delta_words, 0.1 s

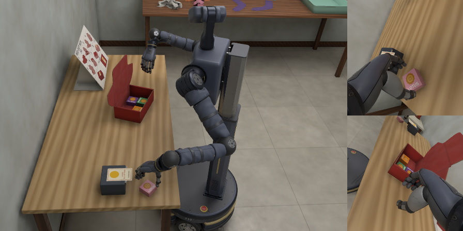R -99 1144 1895, -1 100 -2, -28 -3 -96, 43, tips 15 17 124, 21 76 125, 4 76 125, -13 77 122, -28 78 110. L -60 1224 1050, -9 99 -11, 79 0 -61, 74, tips 15 -2 124, 21 -91 125, 4 -91 125, -13 -92 121, -28 -93 108. Base. Camera 2069, 3 62 78, 100 -4 0

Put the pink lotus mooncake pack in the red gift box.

R right 0 open 1t499501501i500500500m500500500r500499500l500500500 L left 1 down 21 near 2 tipaway 0 close 9t500495500i500505500m500505500r500506500l500503502 B500500500
